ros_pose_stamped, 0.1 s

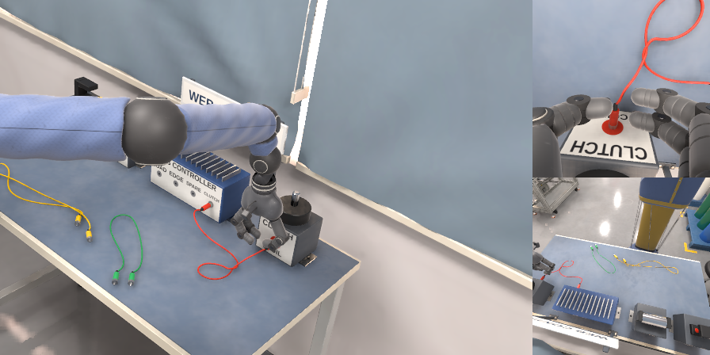R 891 -570 897, 10 -1 -99, -16 99 -3, 19, tips 0 -21 158, 15 21 160, -15 20 160. Camera -152 -1418 1925, 66 54 -52, 69 -71 13
pose: {position: {x: 0.8906, y: -0.5702, z: 0.8974}, orientation: {x: -0.080, y: 0.995, z: -0.010, w: 0.050}}
gripper: {position: 0.0194}
thumb: {thumb_x: 0.0000, thumb_y: -0.0214, thumb_z: 0.1582}
index: {index_x: 0.0152, index_y: 0.0205, index_z: 0.1600}
middle: {middle_x: -0.0152, middle_y: 0.0204, middle_z: 0.1601}

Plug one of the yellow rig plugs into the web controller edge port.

pose: {position: {x: 0.8641, y: -0.5587, z: 0.9057}, orientation: {x: -0.203, y: 0.975, z: -0.039, w: 0.086}}
gripper: {position: 0.0197}
thumb: {thumb_x: 0.0000, thumb_y: -0.0213, thumb_z: 0.1582}
index: {index_x: 0.0152, index_y: 0.0205, index_z: 0.1599}
middle: {middle_x: -0.0152, middle_y: 0.0207, middle_z: 0.1603}
